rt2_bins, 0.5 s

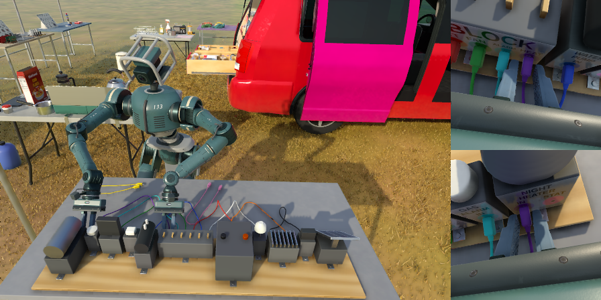R 689 0 51, 65 15 -75, 22 -98 0, 20. L 612 312 51, 64 16 -75, 24 -97 0, 22. Base. Camera 1287 700 894, -83 -20 -52, -25 97 2

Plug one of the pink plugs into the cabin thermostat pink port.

0 116 127 140 128 128 128 209 111 125 146 128 128 122 209 128 128 128
